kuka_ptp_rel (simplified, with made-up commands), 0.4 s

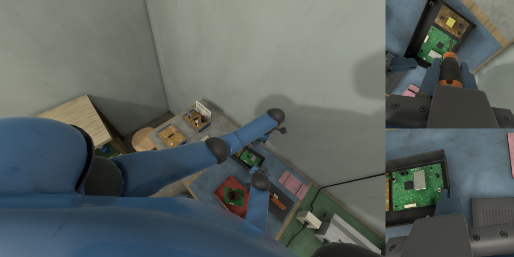R joints 4 -21 116 -16 -55 24, 445 -290 845, 62 -27 -74, -40 -92 0, 2. L joints -42 54 43 0 -96 131, 549 -212 964, 0 0 -100, 100 -3 0, 33. Torso joints 708. Base. Camera 98 22 1622, 54 17 -83, 30 -95 0

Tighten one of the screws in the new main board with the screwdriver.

R: GRIP(0.0)
L: PTP_REL {A1 -0.10, A2 -0.17, A3 0.33, A4 -0.08, A5 -0.51, A6 -47.34}
L: GRIP(23.0)
